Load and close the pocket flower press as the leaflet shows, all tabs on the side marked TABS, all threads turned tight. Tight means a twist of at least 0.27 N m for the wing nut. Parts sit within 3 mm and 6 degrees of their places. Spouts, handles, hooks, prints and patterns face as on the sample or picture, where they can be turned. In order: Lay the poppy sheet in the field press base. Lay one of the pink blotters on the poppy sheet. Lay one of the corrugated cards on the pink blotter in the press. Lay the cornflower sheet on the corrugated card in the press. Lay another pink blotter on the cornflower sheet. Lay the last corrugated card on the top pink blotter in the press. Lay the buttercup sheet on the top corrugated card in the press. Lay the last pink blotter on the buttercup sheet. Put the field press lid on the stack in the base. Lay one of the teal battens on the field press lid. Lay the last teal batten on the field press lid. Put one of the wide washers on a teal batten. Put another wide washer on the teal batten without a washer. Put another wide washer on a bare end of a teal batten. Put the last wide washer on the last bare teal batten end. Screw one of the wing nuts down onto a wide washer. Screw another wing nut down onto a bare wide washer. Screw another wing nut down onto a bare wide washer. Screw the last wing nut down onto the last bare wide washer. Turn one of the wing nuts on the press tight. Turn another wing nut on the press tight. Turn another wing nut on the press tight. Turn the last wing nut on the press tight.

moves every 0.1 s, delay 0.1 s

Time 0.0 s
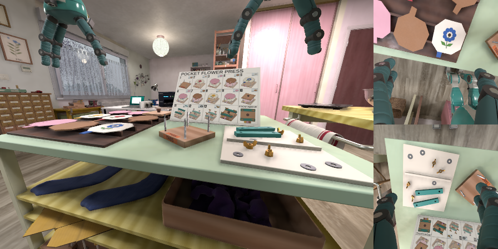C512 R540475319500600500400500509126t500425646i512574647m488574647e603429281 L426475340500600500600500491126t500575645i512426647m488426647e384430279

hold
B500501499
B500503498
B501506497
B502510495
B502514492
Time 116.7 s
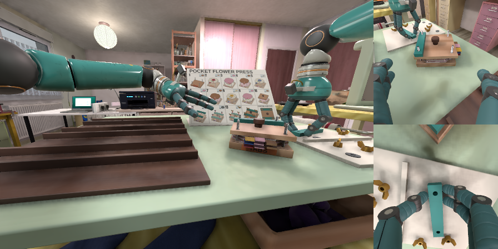C513 R585524336500600500467500594022t500480646i512518647m488519647e616452269 L513508339582542461453508412126t500579643i512423644m488423644e417487304

Rt500504498i500497498m500497498
Rt500508496i500494497m500494497
Rt500513495i500493497m500492497
Rt500511496
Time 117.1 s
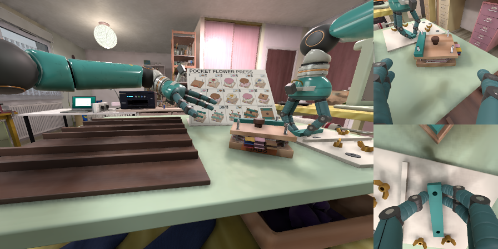C513 R585524336500600500467500594020t500481646i512517646m488517646e616452269 L513508339582542461453508412126t500579643i512423644m488423644e417487304

Ri500492497
Rm500492497
hold
R500498500
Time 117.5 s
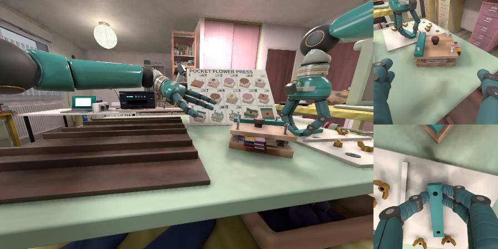C513 R585524336500600500467500594019t500481645i512517646m488517646e616452269 L513508339582542461453508412126t500579643i512423644m488423644e417487304

R500486500
R500471500
R498458500500501500500
R493453499499503500500
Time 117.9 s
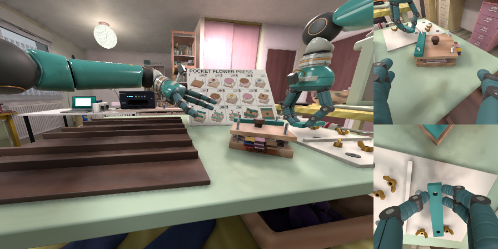C513 R585515335500600500467500594019t500481645i512517646m488517646e616450268 L513508339582542461453508412126t500579643i512423644m488423644e417487304

R475466493499511500500e492483502
R457485488500519499500e488486507
R449496486500522499500e485491512
R448500486500523500500e484493513
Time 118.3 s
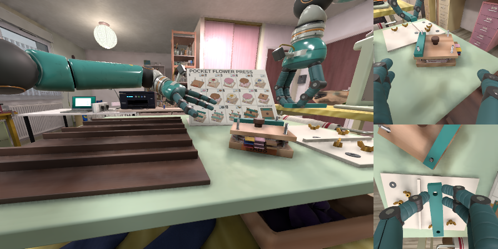C513 R572503332501600500487500599019t500481645i512517646m488517646e613443269 L513508339582542460453508412126t500579643i512423644m488423644e417487304

R447500485500524501500e482493514
R447500485500524500500e478493516
R447500485500523500500e474492517
R450502486500522500500e473492516
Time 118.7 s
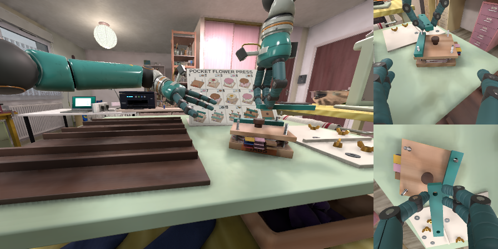C513 R548503326501600500522500598019t500481645i512517646m488517646e605440276 L513508339582542461453508412126t500579643i512423644m488423644e417487304

R463507490500518500500
R477510493500511501500
R490508497499505501500
R497503499
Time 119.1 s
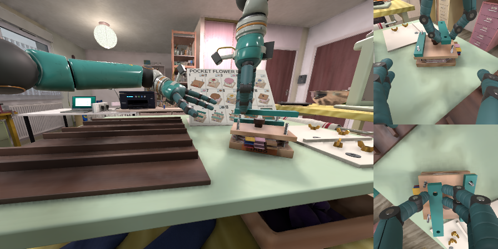C513 R534506322501600500543500590019t500481645i512517646m488517646e596438282 L513508339582542461453508412126t500579643i512423644m488423644e417487304

hold
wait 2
R499501499
R498501496501501500500
R498501495
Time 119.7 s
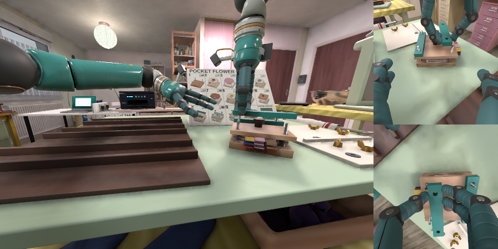C513 R533506322500600499543500590019t500481645i512517646m488517646e595438282 L513508339582542461453508412126t500579643i512423644m488423644e417487304

R498501495
R497502496500500499500
R497502496
R498502495500501499500
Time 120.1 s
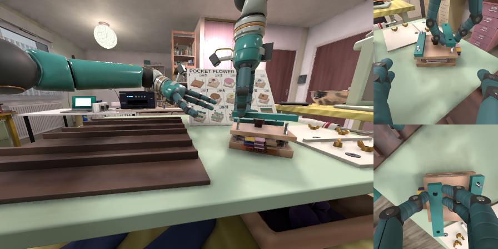C513 R532507320501600500544499590019t500481645i512517646m488517646e595438282 L513508339582542461453508412126t500579643i512423644m488423644e417487304

R498502495
R498503497
R499505499
R500506500
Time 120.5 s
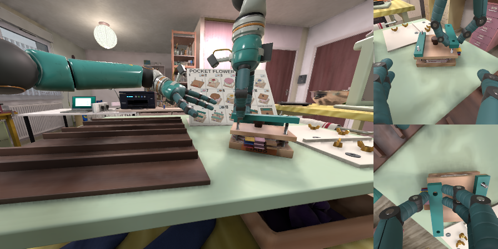C513 R531508318502600500545499589019t500481645i512517646m488517646e594438282 L513508339582542461453508412126t500579643i512423644m488423644e417487304

R500506500
R500505500
R500505500
R500505500
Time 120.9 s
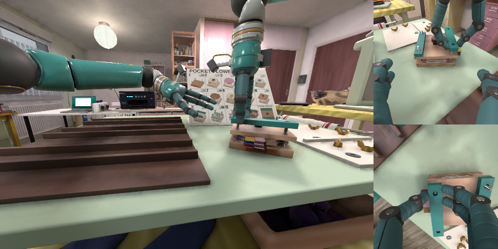C513 R531511318502600500545499589019t500481645i512517646m488517646e594439283 L513508339582542461453508412126t500579643i512423644m488423644e417487304

R500506500
R500506500
R500505500
R500503500
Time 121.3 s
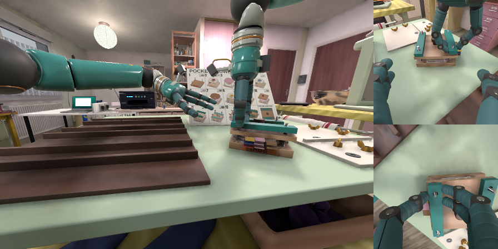C513 R531513318502600500545499589019t500481645i512517646m488517646e594441283 L513508339582542461453508412126t500579643i512423644m488423644e417487304

hold
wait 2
Rt500506498i500496499m500496499
Rt500501500i500499500m500499500
Rt500498500i500501500m500502500
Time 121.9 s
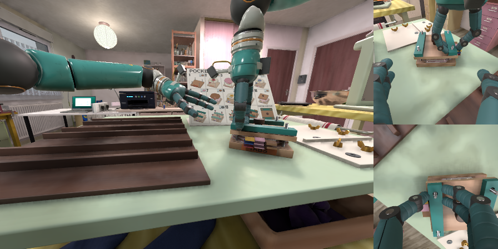C513 R531514318502600500545499589019t500481645i512517646m488517646e594441284 L513508339582542461453508412126t500579643i512423644m488423644e417487304

Rt500497500i500503500m500503500
Rt500496500i500504500m500504500
Ri500504500
Ri500503500m500503500
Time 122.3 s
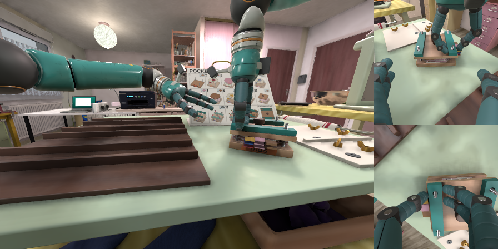C513 R531514318502600500545499589025t500478646i512520646m488520647e594441284 L513508339582542461453508412126t500579643i512423644m488423644e417487304

Ri500502500
Rt500499500i500502500
Rm500501500
R500496500
R500489500
R500485500e500490496
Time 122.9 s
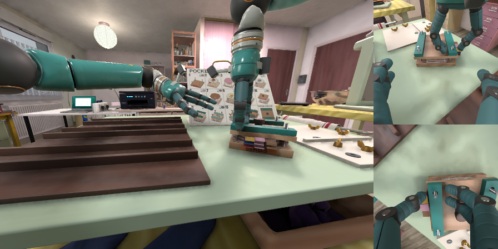C513 R531513318502600500545499589031t500475646i512523647m488523647e595441284 L513508339582542461453508412126t500579643i512423644m488423644e417487304

R500486500
R500489500
hold
hold
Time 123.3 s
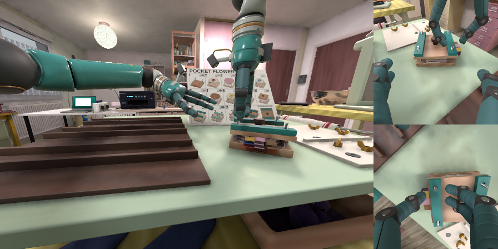C513 R533508324502600500543499590031t500475646i512524647m488523647e597438289 L515509344582542462455508411126t500579643i512423644m488423644e419488308

hold
Rt500497501i500502501m500503501
Rt500485504i500514504m500515504
Rt500468504i500531504m500532504
Rt500461501i500543500m500543500
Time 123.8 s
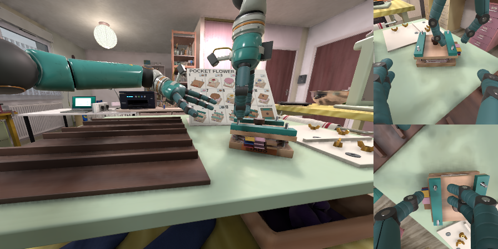C513 R533507324502600500543499590047t500467648i512531649m488531649e597438289 L515508344582542462455508411126t500579643i512423644m488423644e419487308

Rt500466497i500534497m500533497
Ri500523495m500522495
Rt500488496
hold
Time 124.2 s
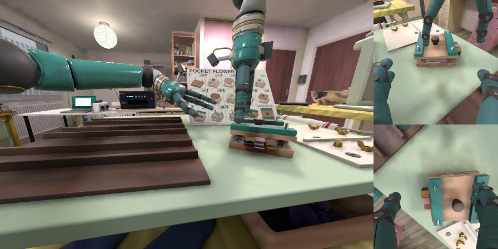C513 R533507324502600500543499590124t500429647i512570648m488570648e597438289 L515509344582542462455508411126t500579643i512423644m488423644e419487308

hold
R512499497500493500500t500508500i500492500m500492500
R525498493500486501500t500512500i500488500m500488500
R536497488500480501500t500512500i500488500m500489500
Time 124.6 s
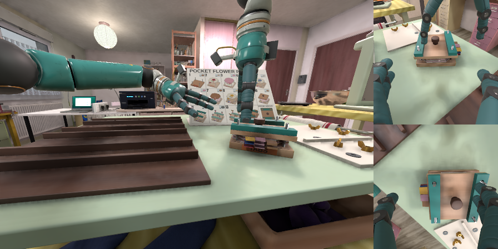C513 R537507323502600501537499593122t500430646i512569647m488569647e599438288 L515509344582542462455508411126t500579643i512423644m488423644e419487308

R543497486499475500500t500509499i500489499m500489499
R546497486499472500500t500506500i500489500m500489500e537503468
R547498486500472500500t500505500i500488500m500489500e535503465
R547498485500473500500t500506500i500488499m500488500e532504463
